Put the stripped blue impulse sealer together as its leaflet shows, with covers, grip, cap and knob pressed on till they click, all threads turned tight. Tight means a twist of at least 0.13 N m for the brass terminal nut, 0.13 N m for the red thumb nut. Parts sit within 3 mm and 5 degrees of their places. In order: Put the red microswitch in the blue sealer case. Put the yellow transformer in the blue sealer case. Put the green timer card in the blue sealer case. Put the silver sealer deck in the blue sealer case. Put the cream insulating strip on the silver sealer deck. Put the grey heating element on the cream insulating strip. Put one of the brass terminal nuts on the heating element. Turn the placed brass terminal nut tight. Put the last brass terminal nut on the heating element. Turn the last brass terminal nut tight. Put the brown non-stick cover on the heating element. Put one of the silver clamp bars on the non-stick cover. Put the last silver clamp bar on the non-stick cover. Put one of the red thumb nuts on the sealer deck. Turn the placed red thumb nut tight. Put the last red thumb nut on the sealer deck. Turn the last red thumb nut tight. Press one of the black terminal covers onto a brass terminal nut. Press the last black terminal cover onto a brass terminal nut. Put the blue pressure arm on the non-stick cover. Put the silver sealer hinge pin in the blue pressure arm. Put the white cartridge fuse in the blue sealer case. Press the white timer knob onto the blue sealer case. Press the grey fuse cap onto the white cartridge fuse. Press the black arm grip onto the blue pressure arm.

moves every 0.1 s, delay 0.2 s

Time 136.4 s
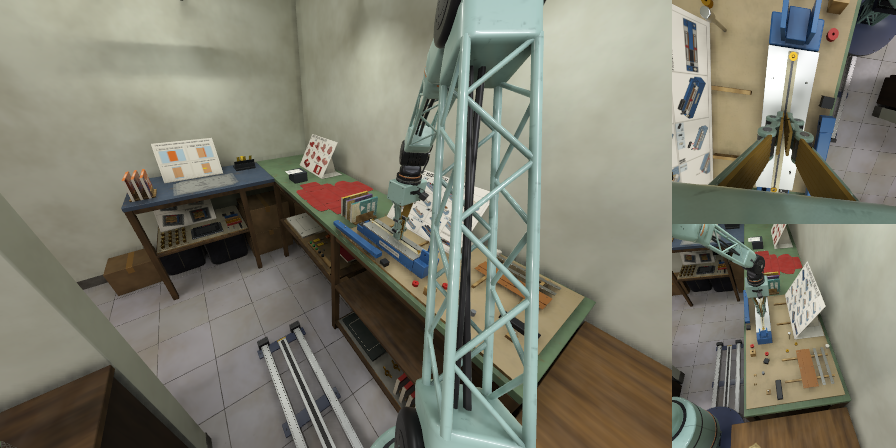C532 R564635449499600501415500447003e550473360

R500494500
R500495500
hold
hold
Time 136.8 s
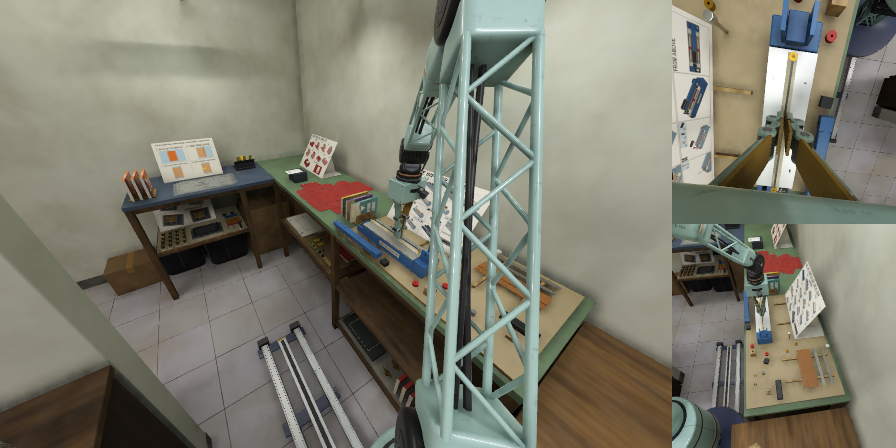C532 R564633449500600500415500447003e550472360

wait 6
R500502501
R500504501499500499500
R500506500
R500506500
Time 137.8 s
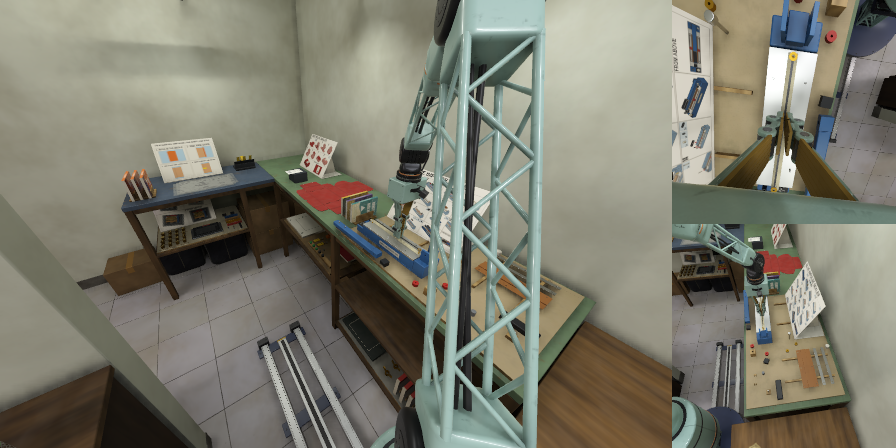C532 R564633449500600500415500447003e550472360

R501506500
R501506500
hold
hold
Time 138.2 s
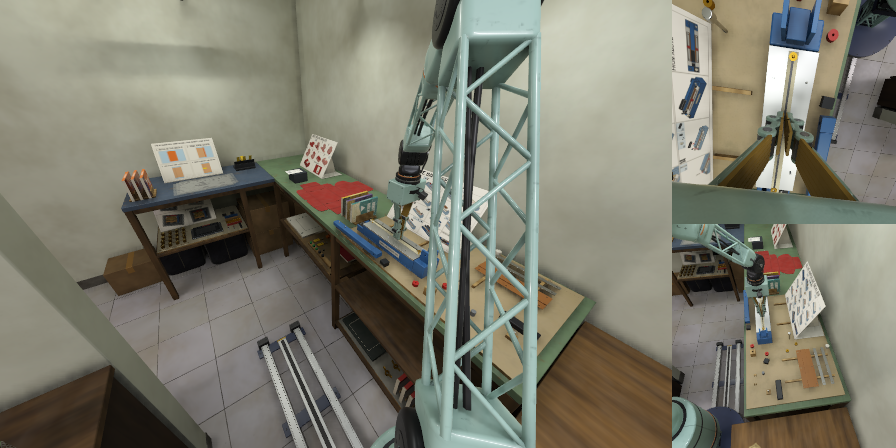C532 R564635449500600500415500447003e550473361

R500502500
R500498500
R500496500
R500494500
R500495500
hold
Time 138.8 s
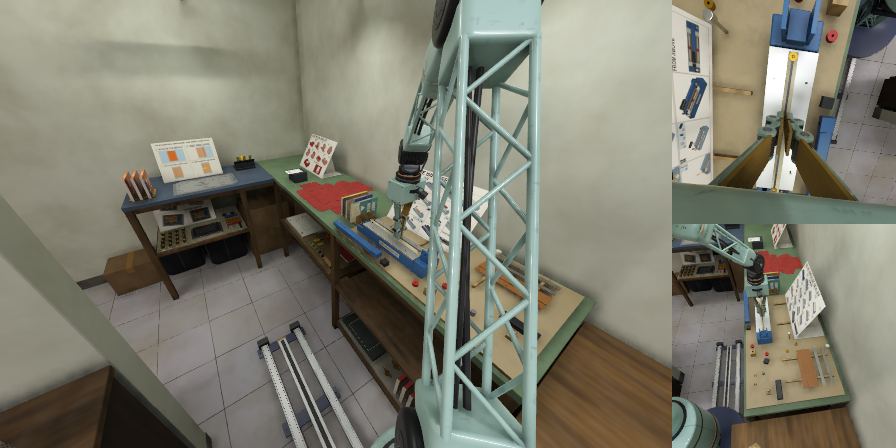C532 R564634449501600499415500447003e550473360

hold
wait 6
R500502500
R500504500499500500500
R500506500
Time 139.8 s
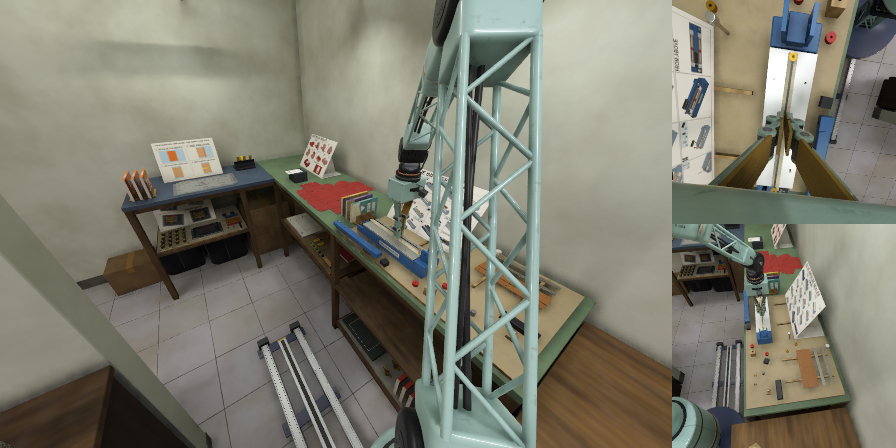C532 R564633449501600499415500447003e549472360

R500506500
R500506500
R500505500
R500506500
